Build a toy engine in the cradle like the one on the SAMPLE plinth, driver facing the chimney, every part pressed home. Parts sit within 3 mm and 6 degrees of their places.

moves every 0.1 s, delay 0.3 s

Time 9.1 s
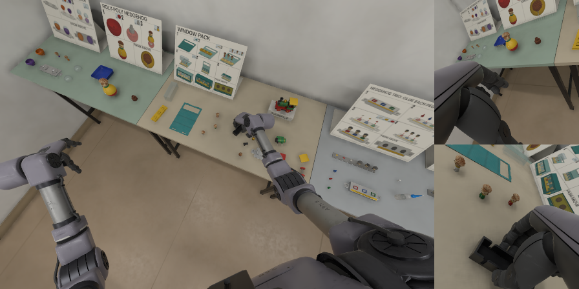C569 R533714358500600500429500571027t515523625i522565626m505565626r489540566l473538559e562643266 L362657297500600500537500407096t515512623i526395624m505394625r484394622l460398603e413634210

R500500500t504536486i499482493m500485492r500500497l500500497
Ri498480493m500483492r500500497
R500499500r500500497l500500498
R500493500r500500497l500500498
R502487498500502500500r500500497l500500498
R511483488500511500500
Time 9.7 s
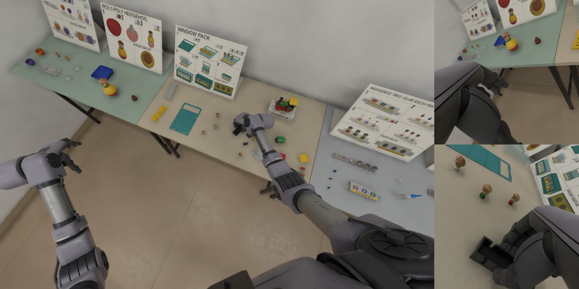C569 R533714358500600500429500571024t515525624i522564625m505564625r489540563l473538556e562643266 L362657296500600500537500407096t515512623i526395624m505394625r484394622l460398603e413634210

R520483476500520500500r500501497l500501498
R526488468500525500500
R527493468500527500500
R527495469500528500500r500501499l500501498
R527496468500528500500
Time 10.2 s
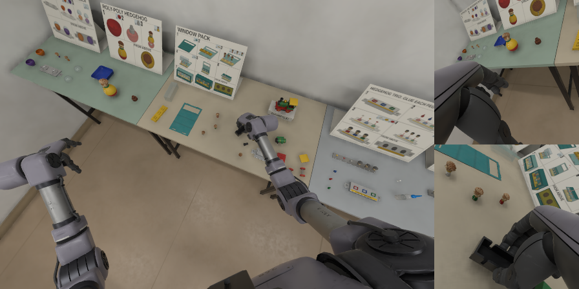C569 R537708353500600500441500581024t515525624i522564626m505564625r489540558l473538554e566647256 L363657296500600500537500407096t515512623i526395624m505394625r484394622l460398603e413634210

R527497468501527499500
R528498468500528499500
R527499469500528500500
R526499470500527499500
R524500471500524499500
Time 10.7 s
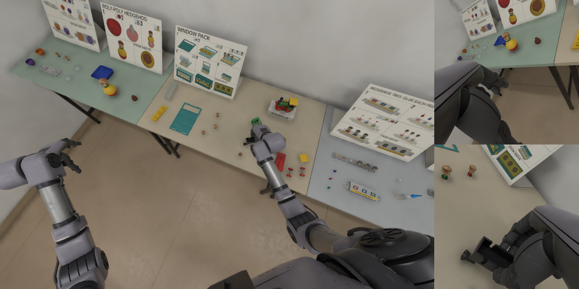C569 R552704336500600501488499599024t515525624i522564626m505564625r488542556l472539551e573651232 L363657297500600500537500407096t515512623i526395624m505394625r484394622l460398603e413634210

R520501476500521499500
R514501485500514499500
R506500494499506500500
R502500498
hold
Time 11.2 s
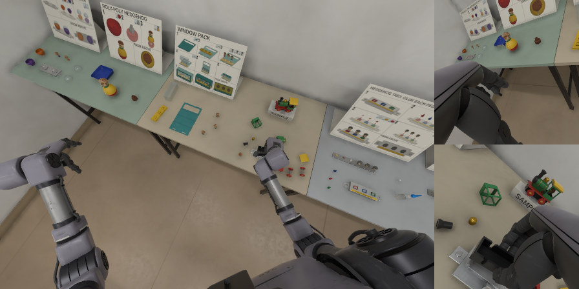C569 R566704320501600501535499594024t515525624i522564626m505564625r488542556l472539551e576650217 L363657296500600500537500407096t515512623i526395624m505394625r484394622l460398603e413634210

hold
hold
R499503501
R499507501501501499500
R499508500
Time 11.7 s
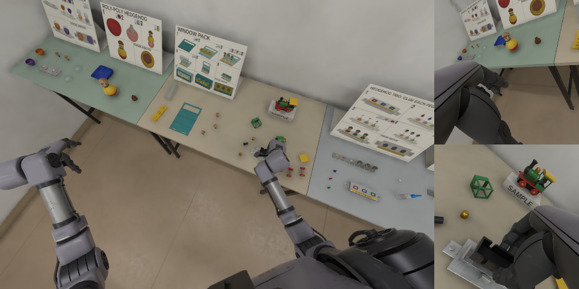C569 R567704318501600500540499592024t515525624i522564626m505564625r488542556l472539551e576650216 L362657296500600500537500407096t515512623i526395624m505394625r484394622l460398603e413634210

R499508500500501500500
R499509500
R499509500
R500507500
R500505500
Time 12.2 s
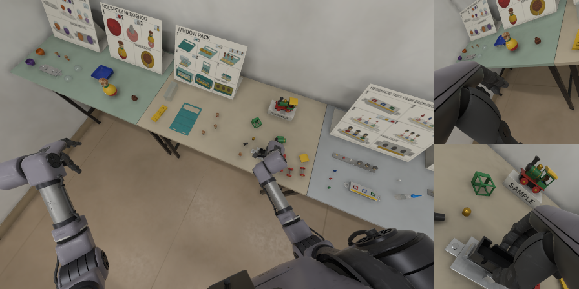C569 R567708319502600501541499591024t515525624i522564626m505564625r488542556l472539551e575650217 L363657296500600500537500407096t515512623i526395624m505394625r484394622l460398603e413634210

hold
hold
Rt506535486i498480492r500501500l500501500
hold
Rt504527491i499485495m500487495
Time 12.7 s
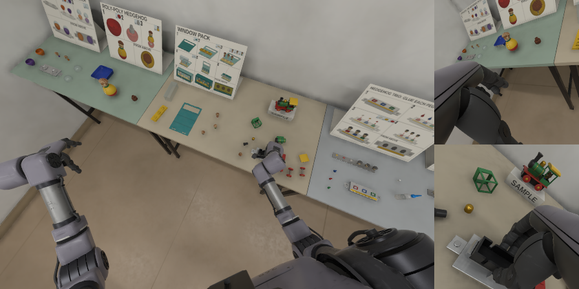C569 R567710319502600501541499591024t514526624i522564626m505565625r488542556l472539551e574650217 L363657296500600500537500407096t515512623i526395624m505394625r484394622l460398603e413634210

Rt501509498i500495499m500496499
Rt499500500i500501500m500501500r500499500l500499500
Rt500499500
Ri500501500
Rt500500499m500501500
Rt500498500i500503500m500503500
Rt500495500i501508500m500507500r500499503l500499502
Rt501493500i501510499m500509499r500499505l500499504
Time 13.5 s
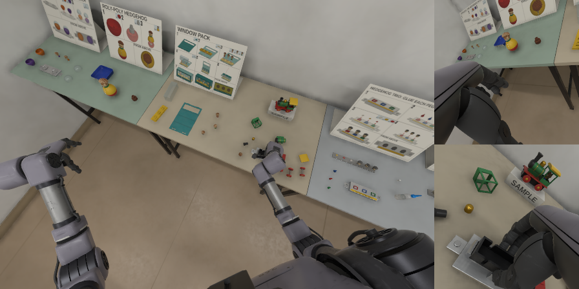C569 R567710319502600501541499591028t514523624i522566626m505566626r488542556l472539551e574650217 L363657296500600500537500407096t515512623i526395624m505394625r484394622l460398603e413634210

Rt501492500i501510499m500510499r500498506l500499506
Rt501491500i501509500m500510500r500499506l500499505
Rt500492500i501509500m500509500r500500505l500500504
hold
Rm500503500
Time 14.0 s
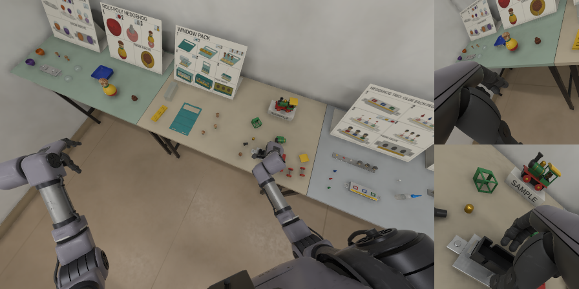C569 R567710319502600501541499591048t515515624i523578625m505578625r489540562l473538556e574650217 L362657296500600500537500407096t515512623i526395624m505394625r484394622l460398603e413634210

Rl500500501
hold
R500499500
R500494500
R500489500
R500487500
R502488498
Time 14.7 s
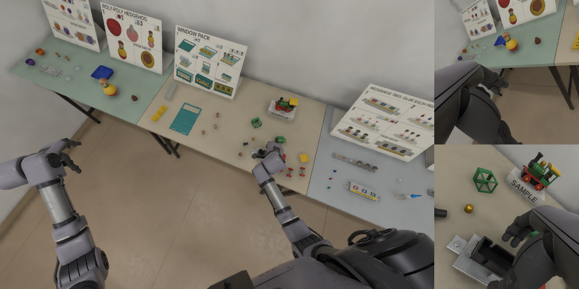C569 R567710319502600501541499591062t515508624i524585625m505585625r489540566l473538559e574650217 L362657296500600500537500407096t515512623i526395624m505394625r484394622l460398603e413634210

R513487489499500497500
R526486479497500494500
R534490473496499492500
R536496471496499492500
R535501472496499492500
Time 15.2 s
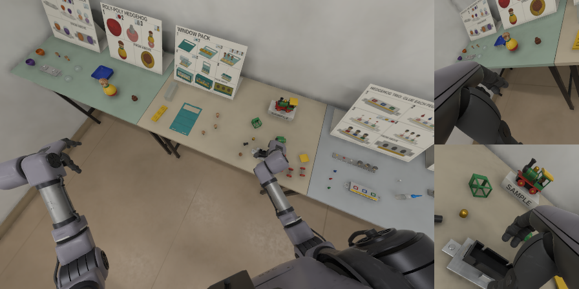C569 R569704317503600500541498591062t515508624i524585625m505585625r489540566l473538560e577650215 L362657297500600500537500407096t515512623i526395624m505394625r484394622l460398603e413634210

R534504472495500492500
R531507475496500492500
R524510480497500494500
R514510488498500496500
R506506495
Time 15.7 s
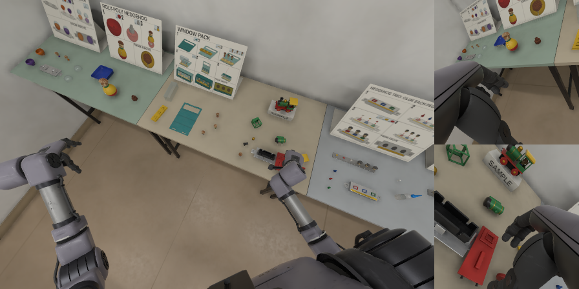C569 R588702301518598493540499592062t515508624i524585625m505585625r489540566l473538560e594643204 L362657296500600500537500407096t515512623i526395624m505394625r484394622l460398603e413634210

hold
R500501500
hold
hold
R500508500t500503500i500498500m500498500
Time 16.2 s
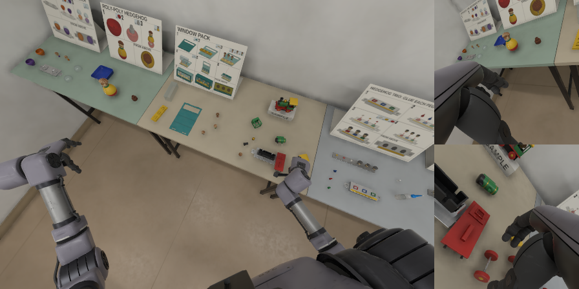C569 R596705296524597490540499592062t515508624i524585625m505585625r489540566l473538560e598640201 L362657297500600500537500407096t515512623i526395624m505394625r484394622l460398603e413634210

R501517499499499500500t500506500i499495500m500495500
R500519499
R500516500t500505500i500495500m500495500
R500513500t500504500i500495500m500495500
R500509500t500504500i500495500m500495500
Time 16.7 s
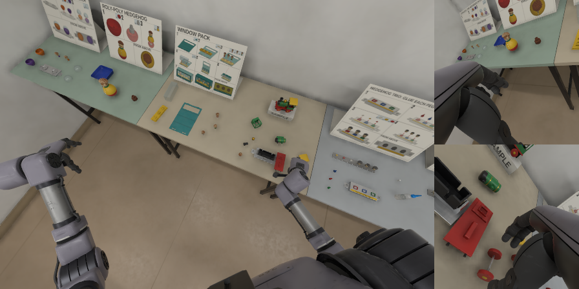C569 R596709295524596490539500592057t515511624i524583625m505583625r489540566l473538560e597641202 L362657296500600500537500407096t515512623i526395624m505394625r484394622l460398603e413634210

R500505500t500504500i500495500m500495500
Rt500504500i500495500m500495500
Ri500495500m500495500
Rt501506499i500498499m500498499
Rt502520496i499492498m500492497r500500498l500500498
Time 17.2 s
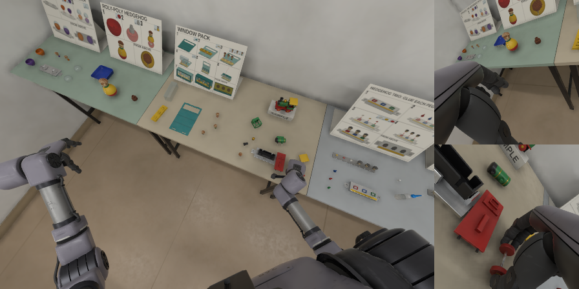C569 R596715295524596490539500592043t515517624i523575625m505575625r489540566l473538560e595642203 L362657296500600500537500407096t515512623i526395624m505394625r484394622l460398603e413634210

Rt503533491i499486497m500487495r500500497
Rt503534489i499483496m500484494l500500497
Rt503535489i498481496m500482494r500500497
R500499500r500500497l500500498
R500493500l500500498
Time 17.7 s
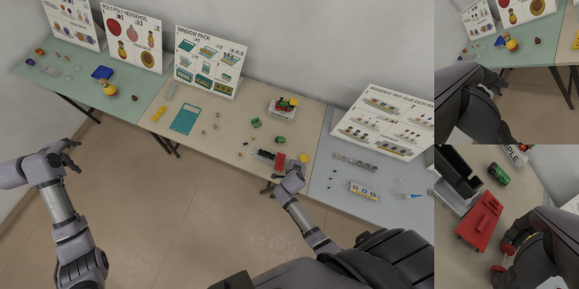C569 R596715295524596490539500592038t515520624i523574625m505573625r489540564l473538558e595642203 L363657297500600500537500407096t515512623i526395624m505394625r484394622l460398603e413634210

R499486501501500501500r500500497l500500498
R491476506502500504500
R483469513503500507500r500501497l500501498
R474474520504500511500
R469482524505500513500
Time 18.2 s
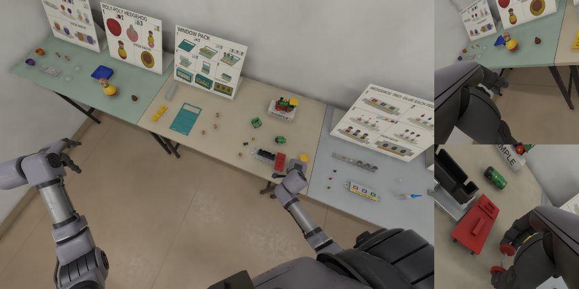C569 R595711296523597490539500592038t514520624i523573625m505573625r489540559l473538554e596641202 L363657296500600500537500407096t515512623i526395624m505394625r484394622l460398603e413634210

R465489526506499514500t505535488r500501499l500501498
R465493526506499515500
R465497526506500516500
R466501526506500515500
R469505523506499513500
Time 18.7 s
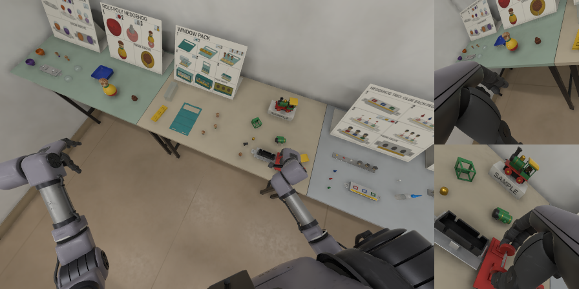C569 R579700308501600500538500592038t514520624i523573625m505573625r488542557l472539552e593644206 L362657296500600500537500407096t515512623i526395624m505394625r484394622l460398603e413634210

R474508519505499511500
R486507511503500507500
R494505504
R499502501
hold
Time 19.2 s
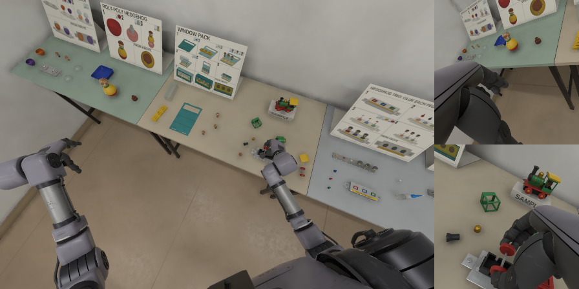C569 R562702320477597509537501593038t515520624i523573626m505573625r488542556l472540551e584648213 L362657296500600500537500407096t515512623i526395624m505394625r484394622l460398603e413634210

hold
hold
R501504499
R501508499
R501510500
R500510500
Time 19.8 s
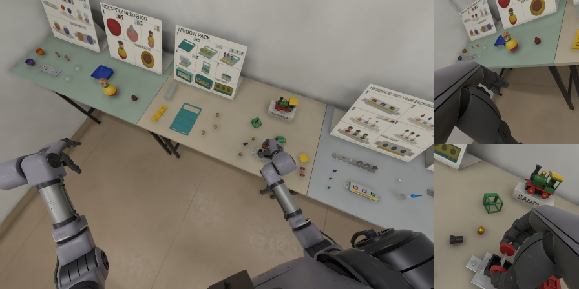C569 R561703321476597509538500593038t515520624i523573626m505573625r488542556l472540551e582649214 L362657296500600500537500407096t515512623i526395624m505394625r484394622l460398603e413634210

R500511500
R500511500
R500510500
R500510500
R500507500
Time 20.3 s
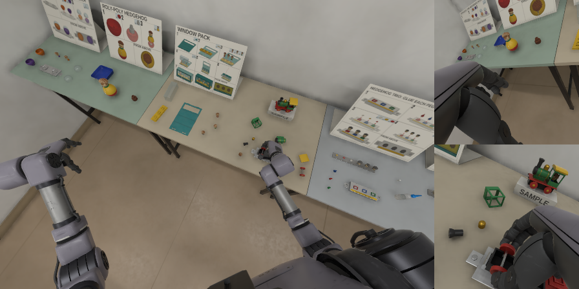C569 R561709320476597509537500593038t515520624i523573626m505573625r488542556l472540551e582649214 L362657296500600500537500407096t515512623i526395624m505394625r484394622l460398603e413634210

R500504500
hold
hold
hold
Rt502518496i499491498m500491498
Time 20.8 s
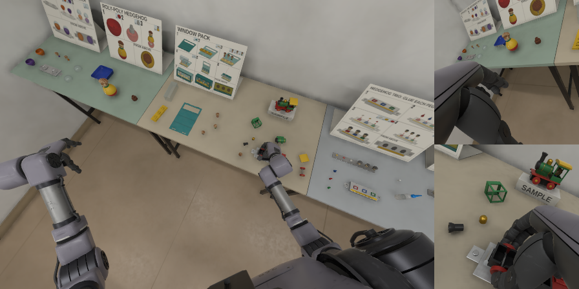C569 R561712321476597509537500593038t515520624i523573626m505573625r488542556l472540551e581649215 L362657297500600500537500407096t515512623i526395624m505394625r484394622l460398603e413634210

Rt500499500i500499500m500499500
Ri500501500m500501500
hold
Rt500501500i500501500m500501500
Rt500500499i500501500m500501500
Rt500496500i500505500m500505500
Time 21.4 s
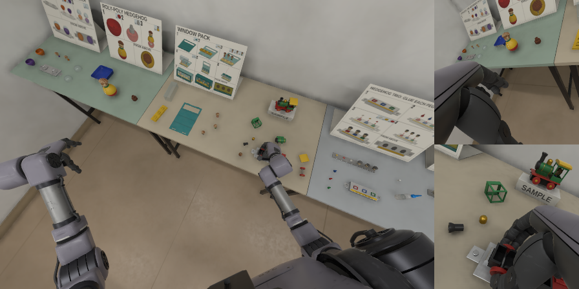C569 R561712321476597509538500593042t514517624i523574626m505574625r488542556l472540551e581649215 L362657297500600500537500407096t515512623i526395624m505394625r484394622l460398603e413634210

Rt501492500i501508500m500509500r500499505l500499504
Rt501491500i501509500m500510500
Rr500499505l500499505
Rt500498500m500502500r500499505l500499504
Rr500499504l500499504
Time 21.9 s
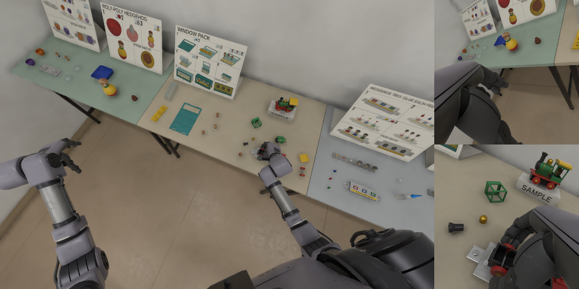C569 R561712321476597509538500593054t515512624i524581626m505581625r488541559l473539553e581649215 L362657296500600500537500407096t515512623i526395624m505394625r484394622l460398603e413634210

R500497500r500499503
R500491500
R500487500r500500501
R500486499
R510485495498500496500
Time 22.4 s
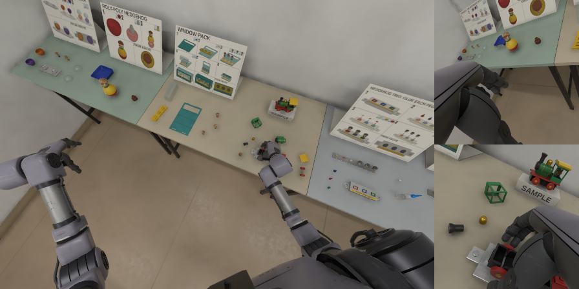C569 R561711321476597509538500593062t515508624i524585626m505585625r489540565l473538559e581649215 L362657296500600500537500407096t515512623i526395624m505394625r484394622l460398603e413634210

R527482487495498488500
R540484481493496482500
R546490478493495480500
R547496477493495479500
R547499477493496479500
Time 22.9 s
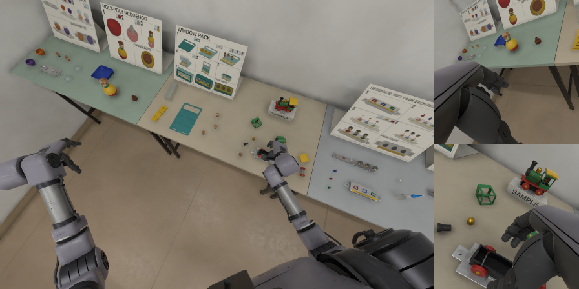C569 R569703317487599505536500593062t515508624i524585626m505585625r489540566l473538559e586648213 L362657297500600500537500407096t515512623i526395624m505394625r484394622l460398603e413634210

R548501477493496478500
R547503477493495478500
R543506478494496480500
R539509480495497482500
R529509485497497486500
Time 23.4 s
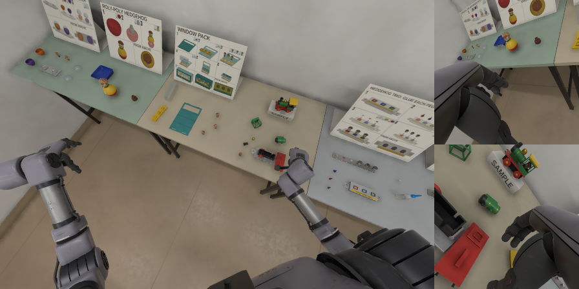C569 R596701304526596493528500596062t515508624i524585626m505585625r489540566l473538559e601641208 L363657297500600500537500407096t515512623i526395624m505394625r484394622l460398603e413634210

R515507492498498493500
R504505498499500498500
hold
hold
hold
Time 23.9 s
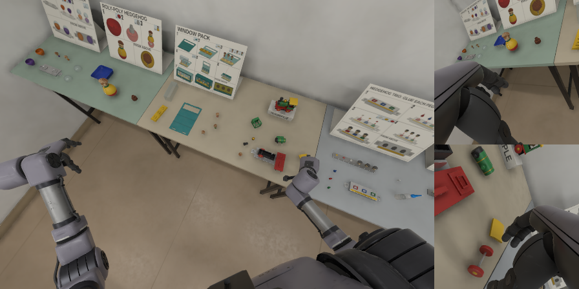C569 R612705296548587489523500597062t515508624i524585626m505585625r489540566l473538559e608636204 L362657296500600500537500407096t515512623i526395624m505394625r484394622l460398603e413634210

R500509500t500503500i500499500m500498500
R499517500501499500500t500506500i500496500m500495500
R499519500m500495500
R500517500500500500500t500505500i500496500m500495500
R500514500t500504500i500495500m500495500
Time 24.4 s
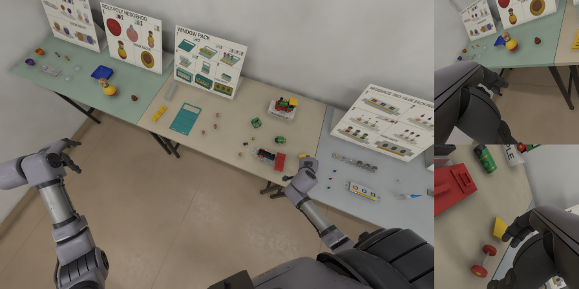C569 R612708296549587488523500597060t515510624i524584626m505584625r489540566l473538559e606637205 L363657297500600500537500407096t515512623i526395624m505394625r484394622l460398603e413634210

R500510500t500504500i500495500m500495500
Rt500504500i500495500m500495500
Rt500504500i499494500m500495500
Rm500495500
Rt500499500i499494500m500500499
